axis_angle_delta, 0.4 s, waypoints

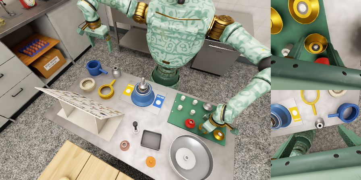R 440 -332 324, -1 1 -100, 0 -100 -1, 110. L 539 358 32, 0 0 -100, 87 -50 0, 57. Base. Camera 901 115 758, -50 -27 -82, -42 90 -4

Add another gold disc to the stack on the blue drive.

right position: 0.0 0.0 0.0
left position: -0.7 -3.8 6.9; rotation: -0.17 -0.98 -0.06 0.1; gripper: 4.7
base: 0.0 0.0 0.0
